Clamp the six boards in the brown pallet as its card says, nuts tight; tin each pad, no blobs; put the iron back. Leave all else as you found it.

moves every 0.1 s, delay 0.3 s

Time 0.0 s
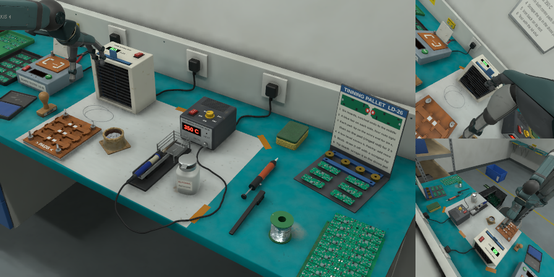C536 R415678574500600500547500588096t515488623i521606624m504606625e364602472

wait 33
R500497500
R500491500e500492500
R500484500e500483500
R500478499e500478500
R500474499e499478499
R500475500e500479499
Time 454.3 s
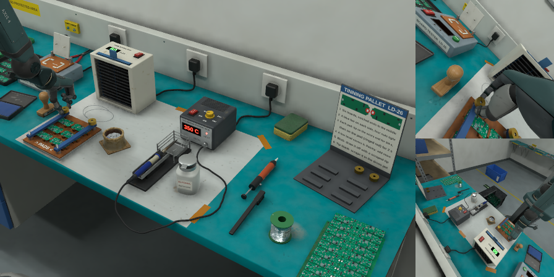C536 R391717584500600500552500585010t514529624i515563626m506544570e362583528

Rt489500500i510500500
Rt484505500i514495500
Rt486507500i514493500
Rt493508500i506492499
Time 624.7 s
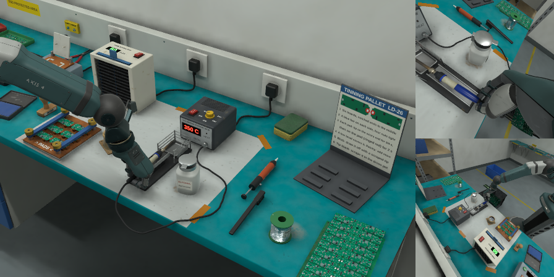C536 R454718504471587540575546452006t515535624i524557626m506556625e369616484

R498484499501503495500
R498484499502504494500
R498485500502504493500
R499487500502504493500
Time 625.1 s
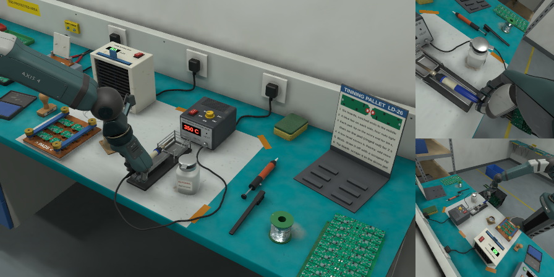C536 R454711503475588541575544451006t515535624i524557626m506556625e366610483

R498489499502503494500
R498494499501502497500
hold
hold
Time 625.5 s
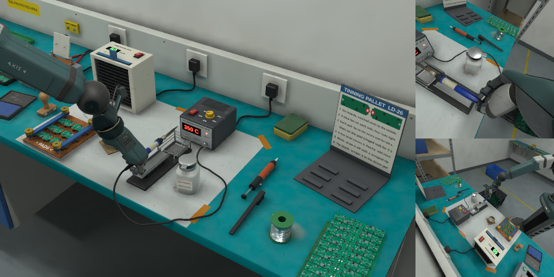C536 R454706503487588545576538448006t515535624i524557626m506556625e361603482

hold
hold
R499500501
R492502506500497499500
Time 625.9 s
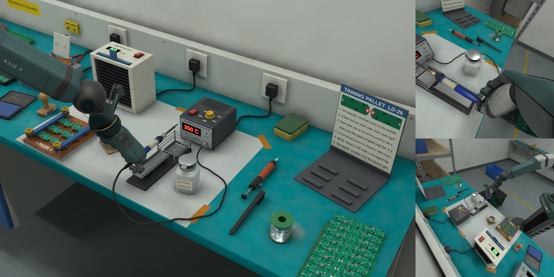C536 R453705503487588545576538447006t515535624i524557626m506556625e361603482

R485504510499494498500
R488503510497490497500
R496500507496488496500
R500499505495487496500
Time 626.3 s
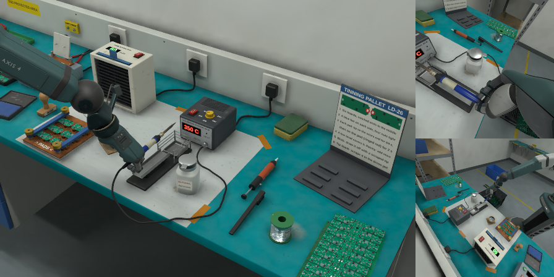C536 R450706505487589544579537450006t515535624i524557626m506556625e360601483

R501498505495486496500
R501498505495486495500
R502497506495487495500
R502496507495487496500
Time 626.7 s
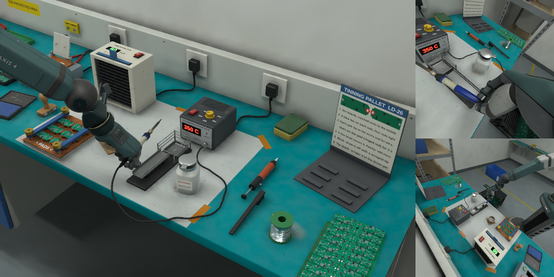C536 R449706507484592535589529465006t515535624i524557626m506556625e359600484

R502494509495486495500
R502492510495486495500
R502491512495487496500
R503491513495487496500
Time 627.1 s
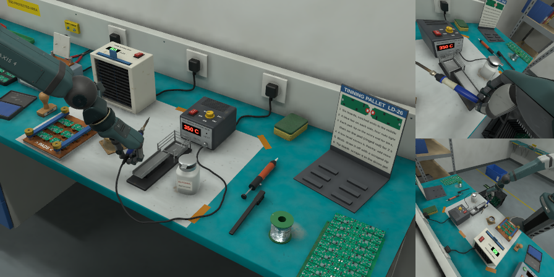C536 R450705510485596524596519482006t515535624i524557626m506556625e358599486

R503491513495487495500
R503490514495487495500
R502490515495487495500
R502490517494486495500
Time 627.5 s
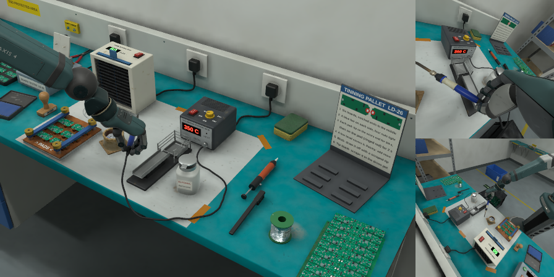C536 R452701515488598513599512501006t515535624i524557626m506556625e357598488

R501489518494486496500
R500489520495487496500
R500488522495487495500
R500488522495487495500
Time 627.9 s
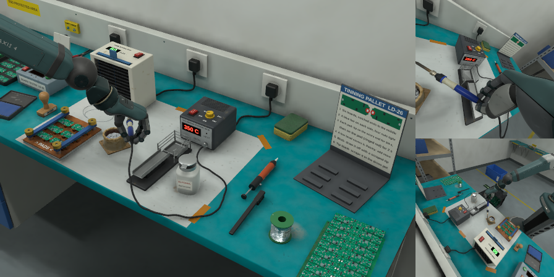C536 R453697521493600502598506521006t515535624i524557626m506556625e355597490

R499489522495487495500
R499489522495487495500t501515495i498490496m500494497
R498488524495487495500
R497489525495487495500
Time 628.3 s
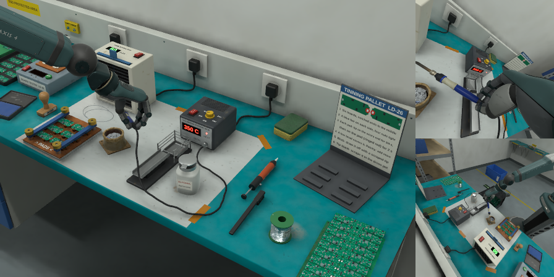C536 R453692530501600494592501539006t515535624i524557626m506556625e353596494

R495489525495486495500
R493489526495486494500
R492489528495487494500
R491489528495487495500
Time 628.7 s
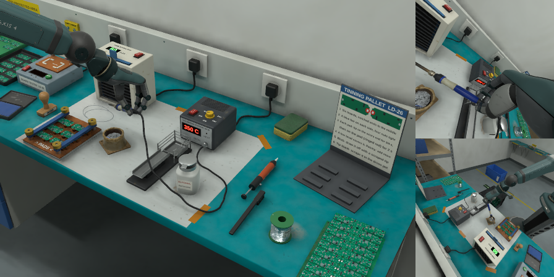C536 R452687540511598486582499557006t515535624i524556626m506556625e351596497

R491489528495487495500
R490489528495487495500
R490490529495487494500
R489494530496487494500
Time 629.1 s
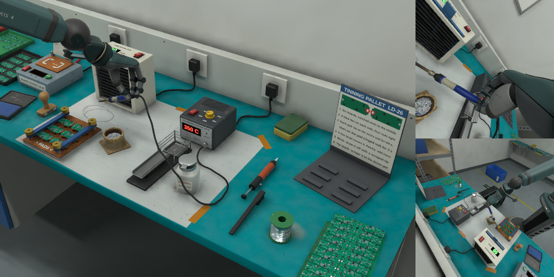C536 R449682551523596482568497573006t515535624i524556626m506556625e348594501

R488500529496487494500
R486514526497489496500
R485527522499493498500
R487530515500496499500
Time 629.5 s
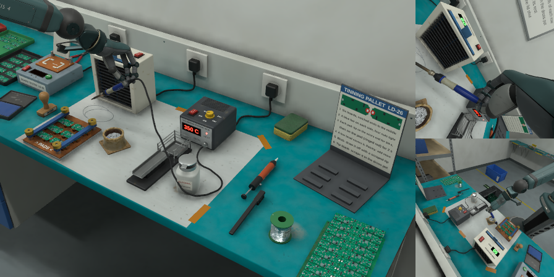C536 R445679563535592481553498585006t515535624i524556626m506556625e345594505

R490523510500497500500
R494513505
hold
hold
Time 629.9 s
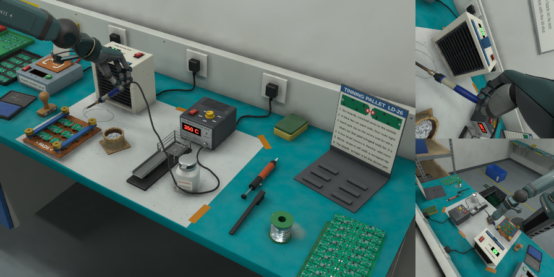C536 R440690570539591482546498589006t515535624i524556626m506556625e346597510

hold
hold
hold
hold
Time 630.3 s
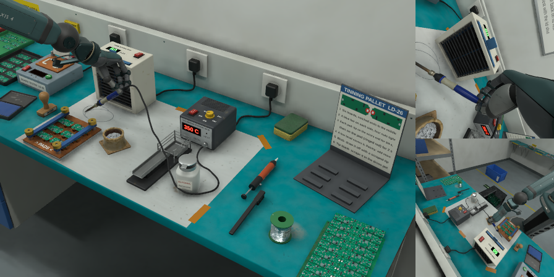C536 R439691571538591482546498589006t515535624i524556626m506556625e346598510

hold
Rt503516495
hold
hold
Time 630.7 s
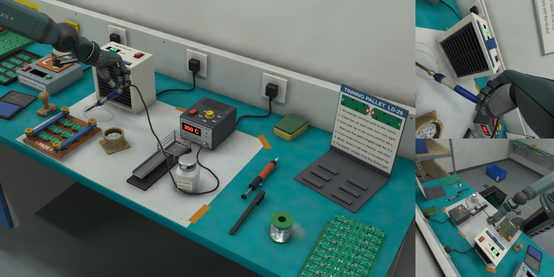C536 R439691571538591482546498589006t515535624i524556626m506556625e346598510

hold
hold
hold
hold
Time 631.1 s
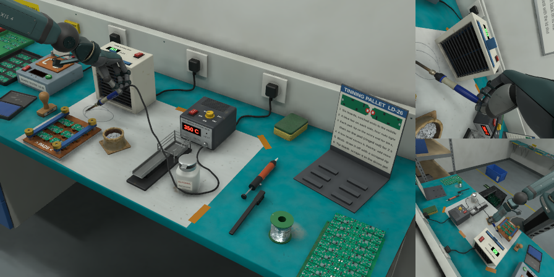C536 R439691571538591482546498589006t516535624i524556626m506556625e346598510

hold
hold
hold
hold
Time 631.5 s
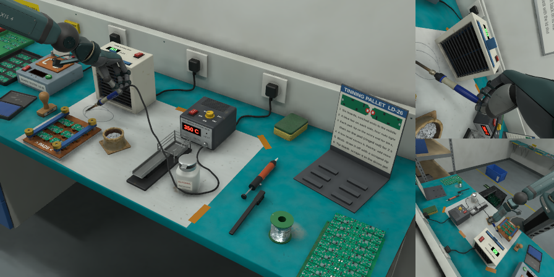C536 R439691571538591482546498589006t516535624i524556626m506556625e346598510

hold
hold
hold
hold
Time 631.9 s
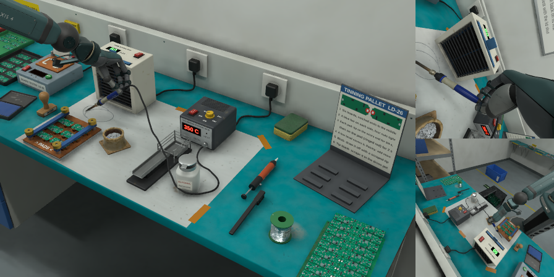C536 R439691571538591482546498589006t516535624i524556626m506556625e346598510

hold
hold
hold
hold
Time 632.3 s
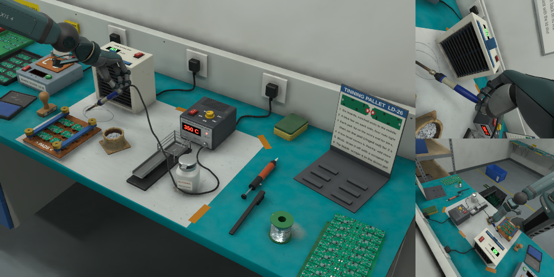C536 R439691571538591482546498589006t516535624i524556626m506556625e346598510

hold
hold
R500504500
R500509501
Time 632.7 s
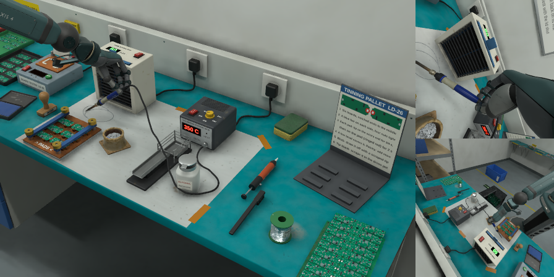C536 R439691571538591482546498589006t516535624i524556626m506556625e346598510

R500511502
R500509502
R500505501
hold
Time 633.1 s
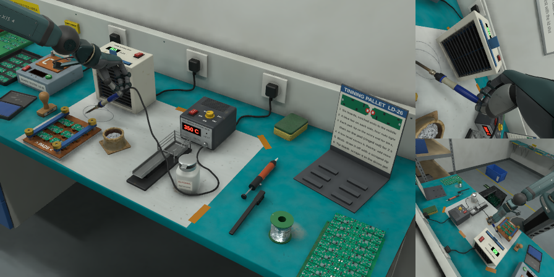C536 R440695571538591482546498589006t516535624i524556626m506556625e347599511

hold
hold
hold
hold
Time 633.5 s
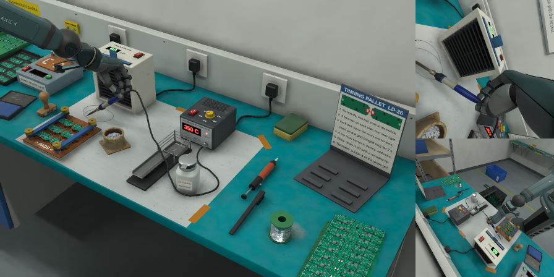C536 R440696572538591482546498589006t516535624i524556626m506556625e348600511

R500501501
R500502501
R501503501
R501503500
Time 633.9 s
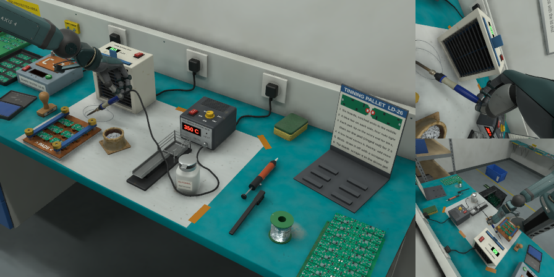C536 R440696572538591483546498589006t516535624i524556626m506556625e348600511

hold
R500500500
hold
hold
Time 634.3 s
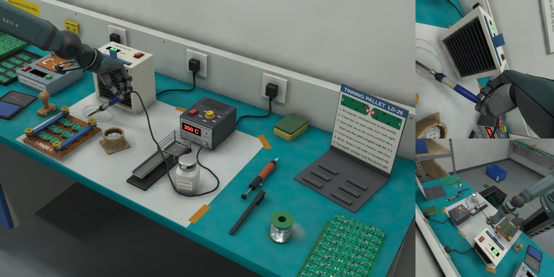C536 R440697572538591482546498589006t516535624i524556626m506556625e349601512

R499490499
R497480498
R495470493
R494466487499500499500
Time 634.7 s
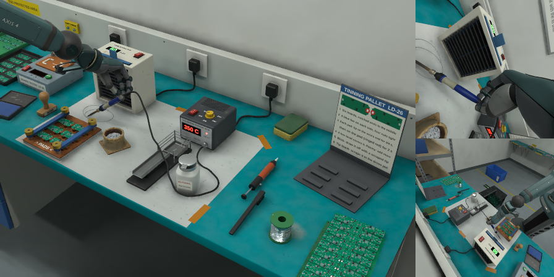C536 R440696572538591482546498589006t516535624i524556626m506556625e348600511

R489473475
R483486465498501499500
R484498466498501499500
R488507474499501499500
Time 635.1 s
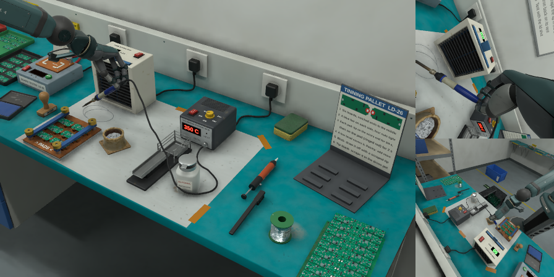C536 R437683566540590482546498589006t516535624i524556626m506556625e342591506

R494514483
R497515490
R499510495499500500500
hold
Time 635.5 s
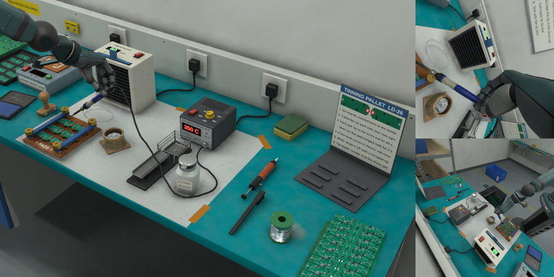C536 R431685554541589479547499588006t516535624i524556626m506556625e338586501

hold
hold
R498503503
R498505505
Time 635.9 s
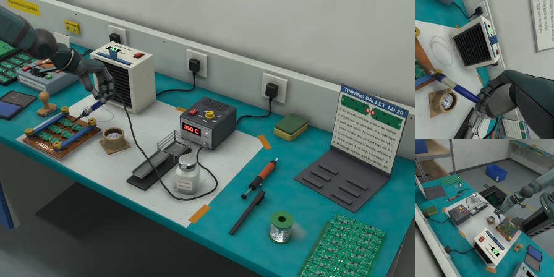C536 R431688553541589479547499588006t516535624i524556626m506556625e339586501

R500506503500500500500
R501505501
R501503500
Rt501516495m500495498
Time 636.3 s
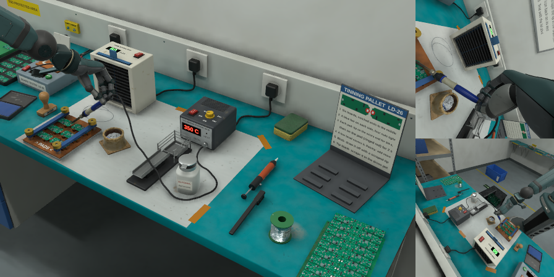C536 R431690554541589479547499588006t516535624i524556626m506556625e339587502

hold
hold
hold
hold
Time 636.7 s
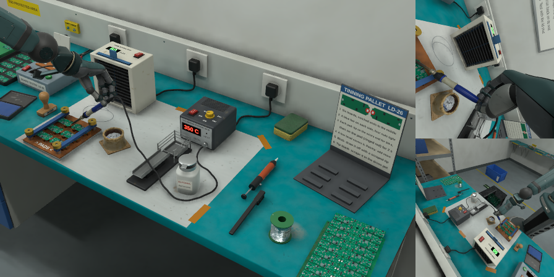C536 R431691554541589479547499588006t515535624i524556626m507556625e340588502

hold
hold
hold
hold
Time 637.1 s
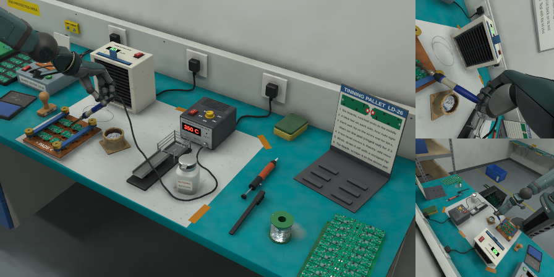C536 R431691554541589479547499588006t515535624i524556626m507556625e340588502

hold
hold
R500497501
R500495501
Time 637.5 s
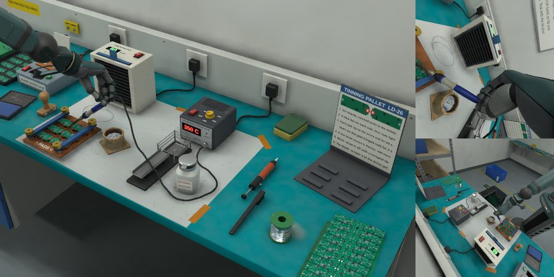C536 R431691554541589479547499588006t515535624i524556626m507556625e340588502

hold
R499499500500500500500
hold
hold
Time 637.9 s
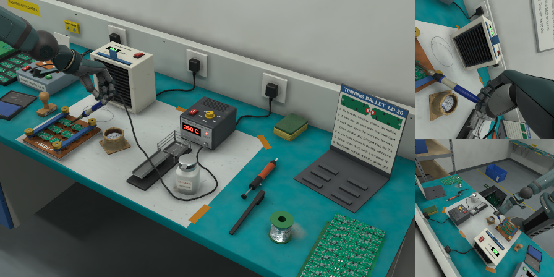C536 R431689554541589479547499588006t515535624i524556626m507556625e339587502

hold
hold
hold
R501501503
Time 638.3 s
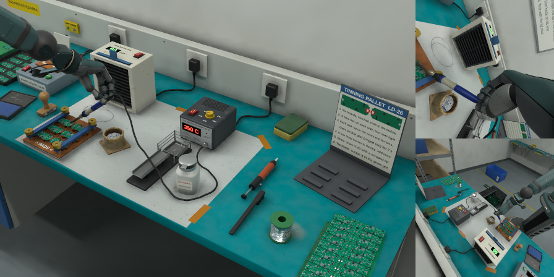C536 R431689554541589479547499588006t515535624i524556626m507556625e339587502

R501503505500499500500t503516494m499494497
R502504503
R502503500
R501502499
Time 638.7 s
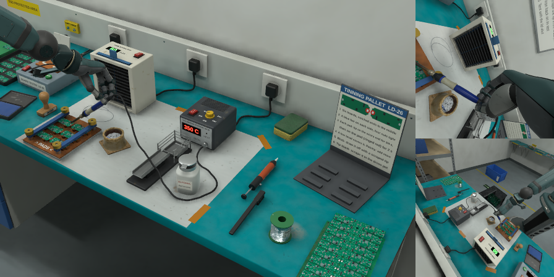C536 R431690555541589479546499589006t515535624i524556626m507556625e340588502

hold
hold
hold
R500497500
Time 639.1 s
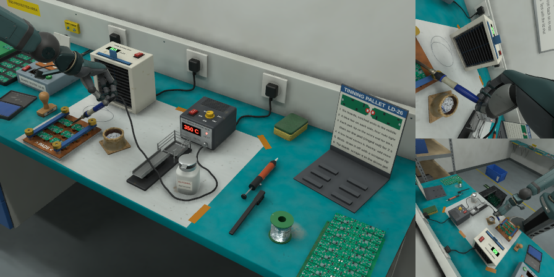C536 R432691555541589479546499589006t516535624i524557626m506556625e341588503

R500495500
hold
hold
hold
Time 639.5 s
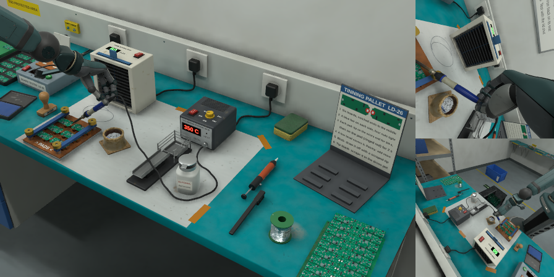C536 R432690555541589479546499589006t516535624i524557626m506556625e340588503

hold
hold
R498500499
R496501498
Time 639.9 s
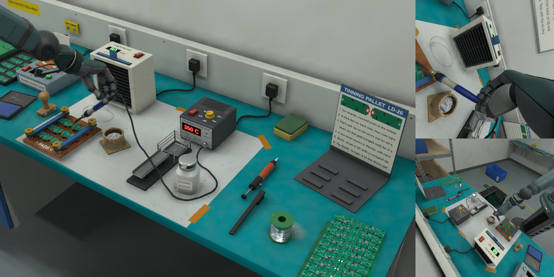C536 R432690555541589479546499589006t516535624i524557626m506556625e340588503

R497501497
R500502498500501500500
hold
hold
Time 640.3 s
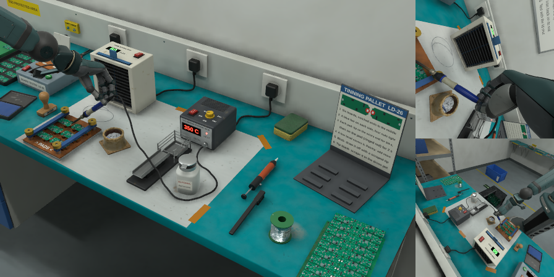C536 R431690554541589479546499589006t516535624i524557626m506556625e340588502

R500499500500500500500
hold
hold
R500500500
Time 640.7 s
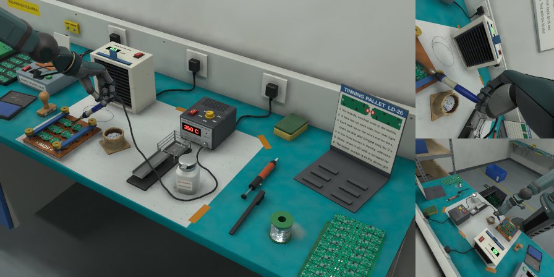C536 R431691554541589479547499588006t516535624i524557626m506556625e340588502

hold
hold
hold
hold
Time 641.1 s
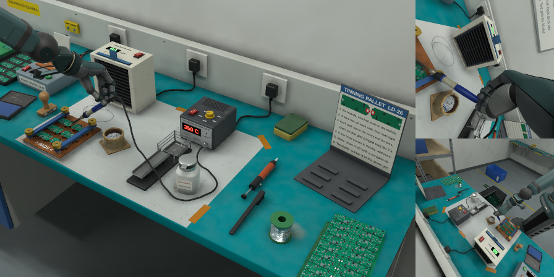C536 R431691554541589479547499588006t516535624i524557626m506556625e340588502

hold
hold
R500498501
R500491502
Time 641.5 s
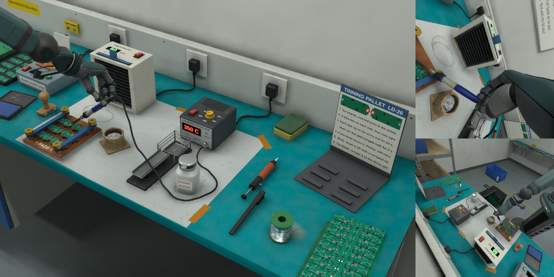C536 R431691554541589479547499588006t516535624i524557626m506556625e340588502

R501483506500499500500t502515495
R506479516501499499500
R512480526502498499500
R515492531503498499500
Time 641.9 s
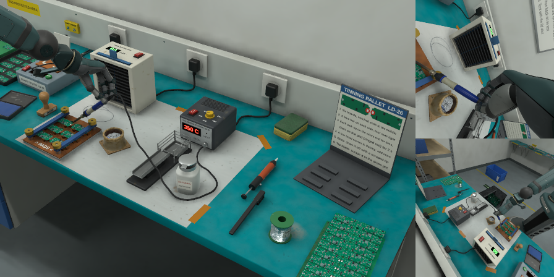C536 R431687555541589479546499589006t516535624i524557626m506556625e339587502

R514504530503499498500
R510515521
R505521512501499499500
R502523507
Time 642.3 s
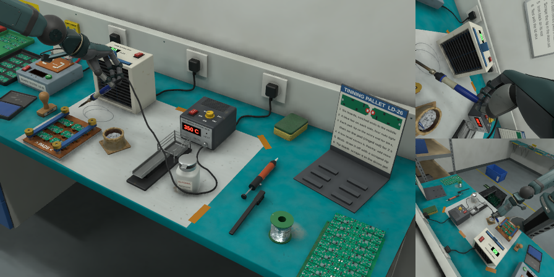C536 R437683568543589483544495590006t516535624i524557626m506556625e342591507

R501521505
R500512502
hold
R499499500
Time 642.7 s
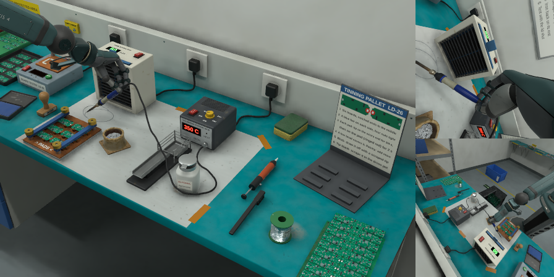C536 R439693571544589485543494590006t516535624i524557626m506556625e346597510

hold
hold
hold
hold
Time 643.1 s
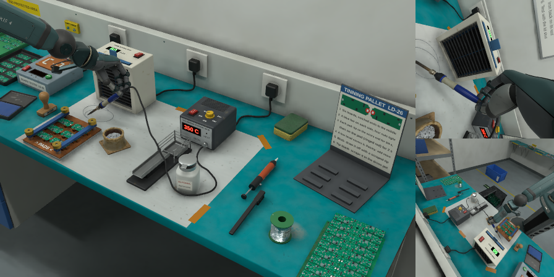C536 R439694572544589485543494590006t516535624i524557626m506556625e346598511

hold
hold
hold
hold
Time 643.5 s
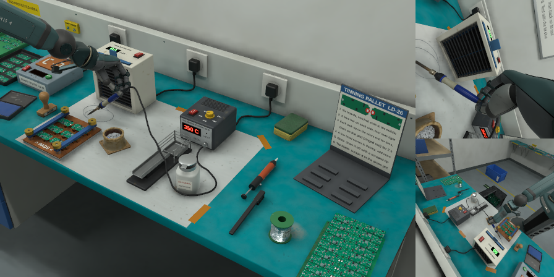C536 R439694572544589485543494590006t516535624i524557626m506556625e346598511

R500500500
hold
hold
hold
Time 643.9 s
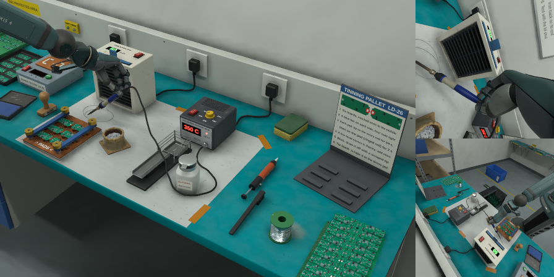C536 R439694572544589485543494590006t516535624i524557626m506556625e346598511

hold
hold
hold
hold
